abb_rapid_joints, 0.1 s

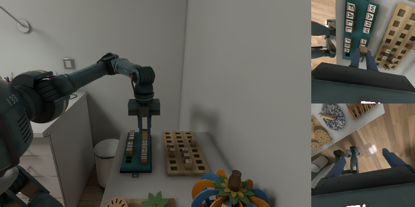R joints 163 57 -135 95 -55 108 -152, 373 -361 290, 0 0 -100, 0 -100 0, 110. L joints 123 65 -114 115 -76 89 -28, 398 296 93, 1 0 -100, 97 26 1, 19. Torso joints 265. Base. Camera 564 -266 432, -20 91 -36, 97 22 1
T_ROB_R: MoveAbsJ [162.8,56.7,-135.3,94.7,-54.6,107.9,-151.6], vmax, fine, tool0;
T_ROB_R: g_MoveTo 110.0;
T_ROB_L: MoveAbsJ [122.9,65.2,-114.4,115.4,-76.1,89.4,-27.9], vmax, fine, tool0;
T_ROB_L: g_MoveTo 18.8;
Set_torso [265.1];
Set_base [0.0,0.0,0.0];

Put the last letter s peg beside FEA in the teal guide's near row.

T_ROB_R: MoveAbsJ [162.8,56.7,-135.3,94.6,-54.6,108.0,-151.6], vmax, fine, tool0;
T_ROB_L: MoveAbsJ [124.6,62.3,-115.3,121.3,-74.1,86.8,-20.0], vmax, fine, tool0;
T_ROB_L: g_MoveTo 9.9;
